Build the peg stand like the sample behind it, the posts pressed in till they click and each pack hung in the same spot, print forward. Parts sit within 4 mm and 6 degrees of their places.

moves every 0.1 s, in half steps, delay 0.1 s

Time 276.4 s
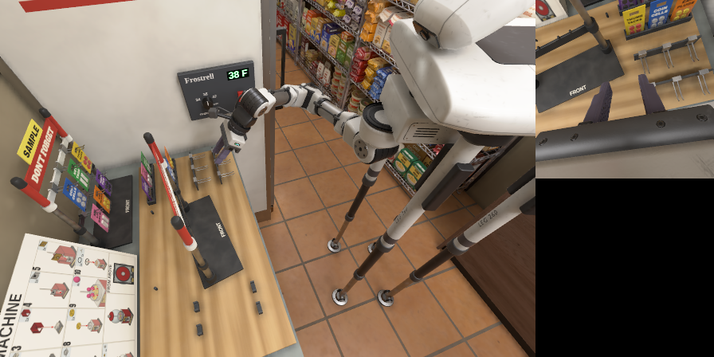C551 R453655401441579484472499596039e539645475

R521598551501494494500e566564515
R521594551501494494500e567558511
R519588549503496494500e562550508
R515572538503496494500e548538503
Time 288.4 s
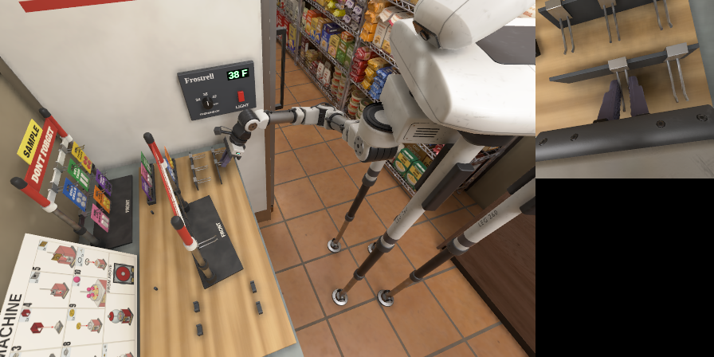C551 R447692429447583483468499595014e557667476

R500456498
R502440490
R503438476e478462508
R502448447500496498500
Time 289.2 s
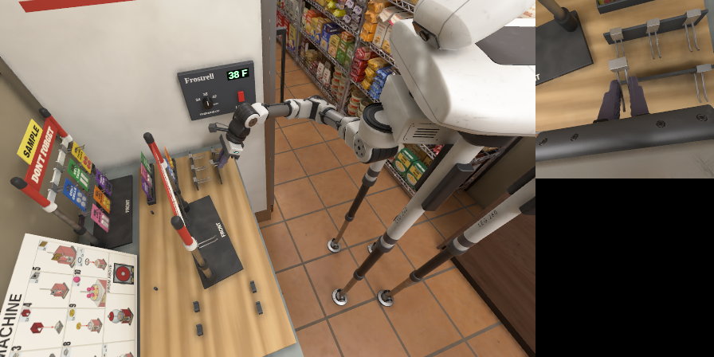C551 R449673407448583481464499593014e542656474

R509468390500492498500e427468469
R507468389500492500500e426472463
R509470392498492500500e427472457
R509470392498492500500e426466451
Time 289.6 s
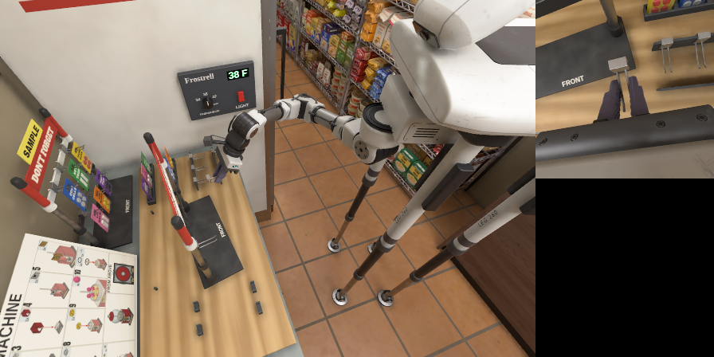C551 R451666383450584478459499591014e526649467

R509470394500494500500
R507470393500494500500
R504472399500494498500
R489484412500494498500e443474438
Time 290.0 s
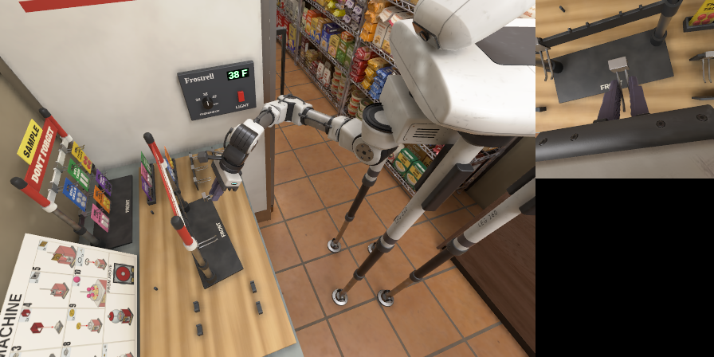C551 R452661363452584476455499589014e514644457

R473496430e455480446
R463506452
R463510470
R476508485
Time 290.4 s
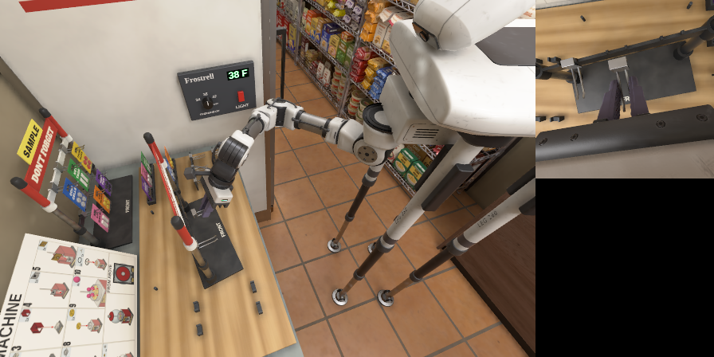C551 R446660350453585476453499588014e504639445

hold
hold
hold
hold
R496502499500498500500
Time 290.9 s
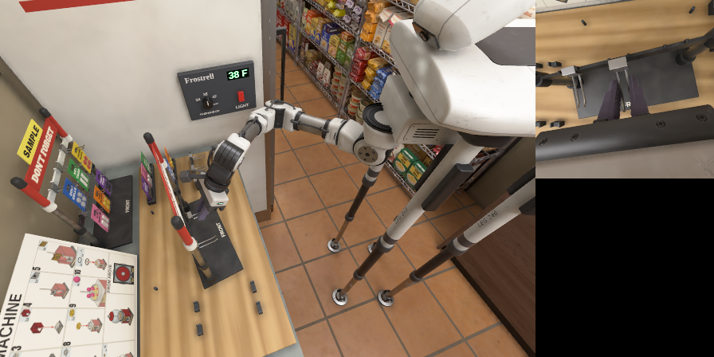C551 R444661348453585476453499588014e503640443

R493504497
R491506494
R491506494
R491506496500500502500
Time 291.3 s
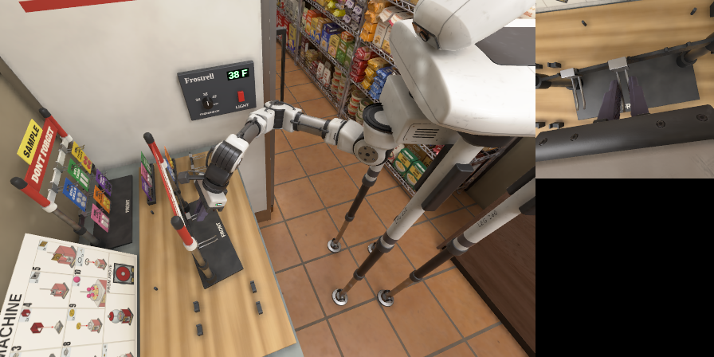C551 R443662348453585475452499588014e502640442

R493506497
R494508497
R494510497
R496510497
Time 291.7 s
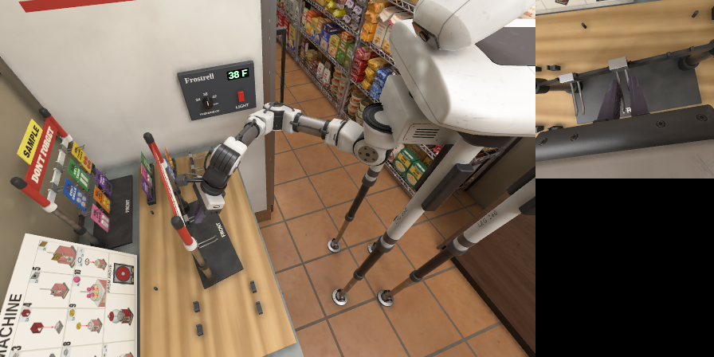C551 R441663347452584475452499588014e502641441

R500510500
R502512500
R500512500
R500512500
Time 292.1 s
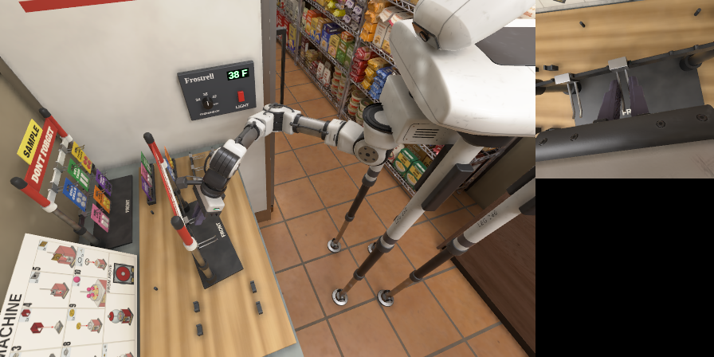C551 R441666347452584475452499588014e502643441

R502510502
hold
hold
hold
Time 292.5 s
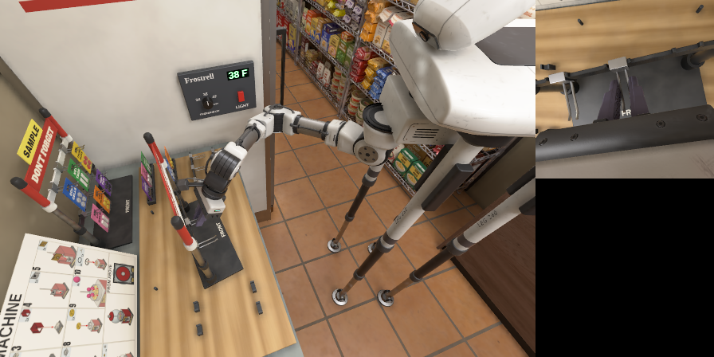C551 R441668347452584475452499588014e502644442

R500500500500498500513
hold
hold
hold
hold
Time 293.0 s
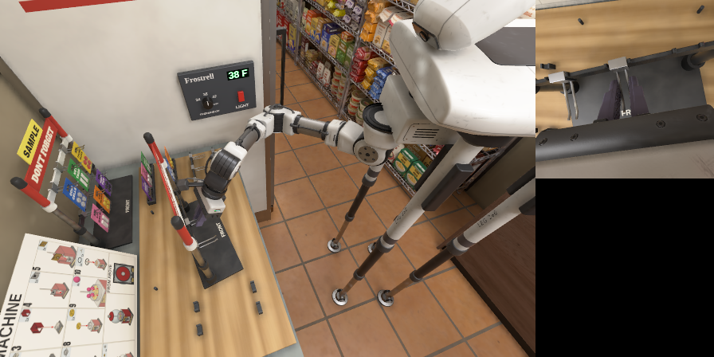C551 R441668347452584474452499588014e502644442

hold
hold
hold
R511482506e503484507
R522464514500500500513
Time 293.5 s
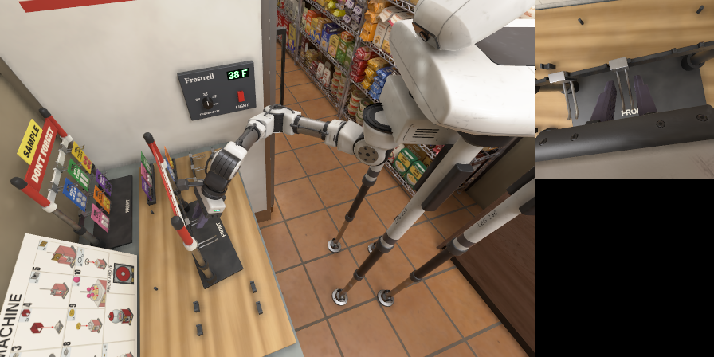C551 R442667347452584474452499588027e503643442

R525458527500502500500
R523468539
R514490562500502500500
R507510581500504500500e546516556
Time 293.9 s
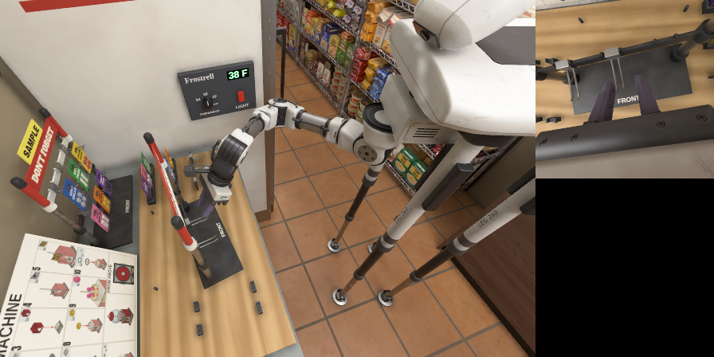C551 R446660354452584475452499588038e505640447

R502522596498506500500e560522567
R500524604500506500500
R501526608500504500500
R502526606500504500500
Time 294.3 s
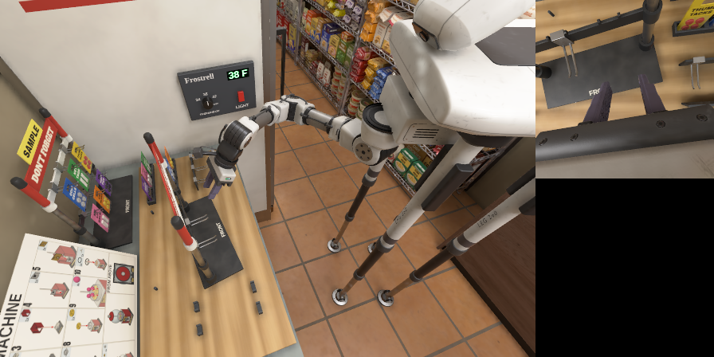C551 R447665378451584477456499590040e521647463

R502526606500506500500e572526547
R502526606500506500500e577520546
R502526606500506500500
R502526606500506500500
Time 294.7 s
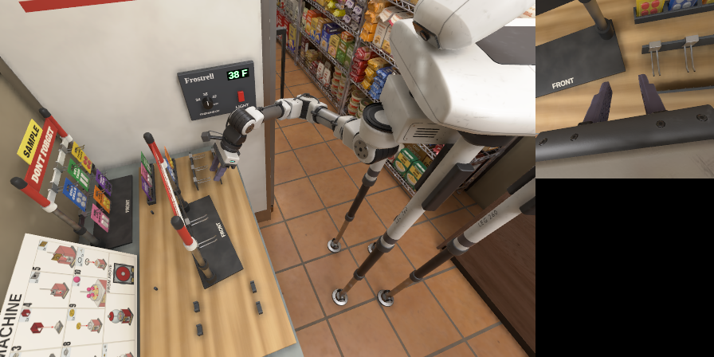C551 R447671401450584478460500592040e538653472

R502526606500506500500
R502526606500506500500e567518523
R502526606502506500500e561510520
R502524606502506500500
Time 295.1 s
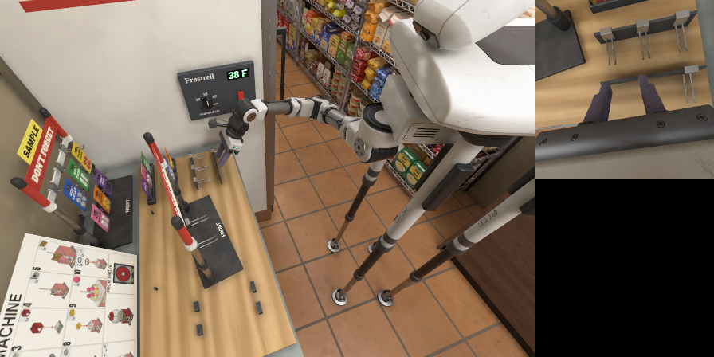C551 R448676421449583480463500593040e548657476

R500524602500506500500
R500524594
R501518576500504500500e533506507
R501512555
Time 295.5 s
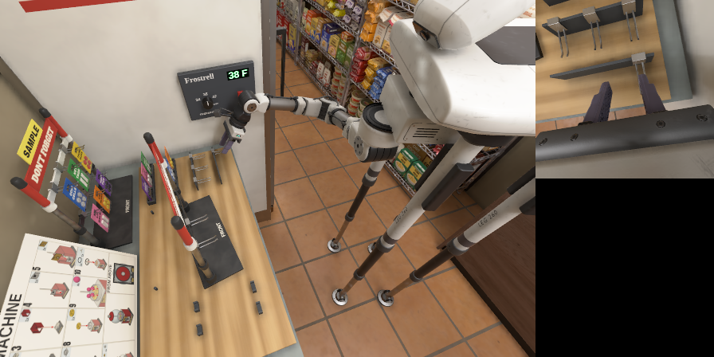C551 R448681442448583482466500594040e559661478

R501506529
hold
hold
R500500500
R498504500500502502488
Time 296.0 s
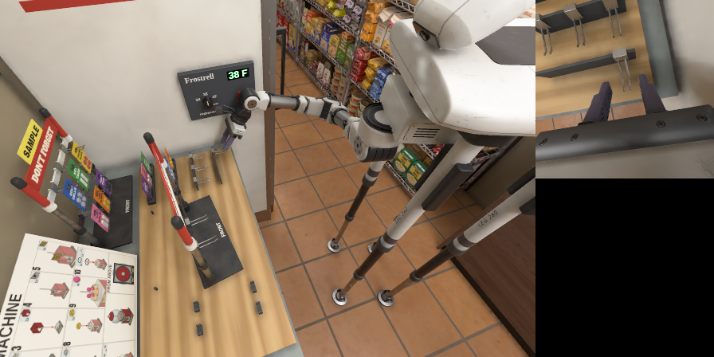C551 R448682447448583482467500594040e562661479

R491518496
R481532492500500500500
R477536491
R479534494
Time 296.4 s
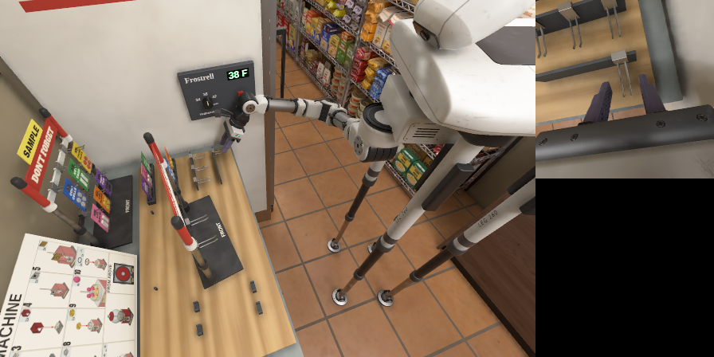C551 R445687446447583482468500595029e560664477

R481528494
R485524495
R493514497
hold
